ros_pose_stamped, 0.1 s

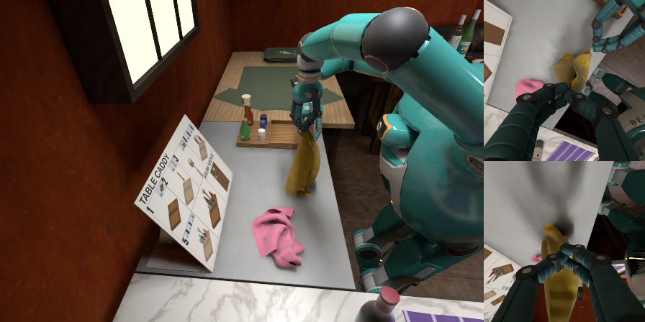R 358 -161 134, -1 59 -81, -100 1 2, 0, tips 0 -3 146, 12 2 146, -12 3 147. L 395 -46 264, -1 0 -100, -89 -46 1, 0, tips 0 7 145, 12 -3 147, -12 -2 146. Base. Camera 484 719 711, 11 -78 -61, -99 -11 -4
right_pose: {position: {x: 0.3584, y: -0.1613, z: 0.1341}, orientation: {x: -0.665, y: 0.680, z: 0.224, w: 0.212}}
right_gripper: {position: 0.0000}
right_thumb: {thumb_x: 0.0000, thumb_y: -0.0029, thumb_z: 0.1458}
right_index: {index_x: 0.0115, index_y: 0.0021, index_z: 0.1464}
right_middle: {middle_x: -0.0115, middle_y: 0.0028, middle_z: 0.1472}
left_pose: {position: {x: 0.3954, y: -0.0463, z: 0.2642}, orientation: {x: 0.853, y: -0.521, z: -0.004, w: 0.003}}
left_gripper: {position: 0.0000}
left_thumb: {thumb_x: 0.0000, thumb_y: 0.0071, thumb_z: 0.1447}
left_index: {index_x: 0.0115, index_y: -0.0034, index_z: 0.1467}
left_middle: {middle_x: -0.0115, middle_y: -0.0019, middle_z: 0.1456}
base: {forward: 0.0000, left: 0.0000, turn_left: 0.000}

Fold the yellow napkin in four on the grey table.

right_pose: {position: {x: 0.3658, y: -0.1700, z: 0.1357}, orientation: {x: -0.673, y: 0.685, z: 0.206, w: 0.187}}
right_thumb: {thumb_x: 0.0000, thumb_y: 0.0134, thumb_z: 0.1371}
right_index: {index_x: 0.0115, index_y: -0.0090, index_z: 0.1410}
right_middle: {middle_x: -0.0115, middle_y: -0.0109, middle_z: 0.1407}
left_pose: {position: {x: 0.3989, y: -0.0441, z: 0.2541}, orientation: {x: 0.894, y: -0.449, z: -0.003, w: 0.004}}
left_thumb: {thumb_x: 0.0000, thumb_y: -0.0063, thumb_z: 0.1382}
left_index: {index_x: 0.0115, index_y: 0.0079, index_z: 0.1412}
left_middle: {middle_x: -0.0115, middle_y: 0.0076, middle_z: 0.1410}
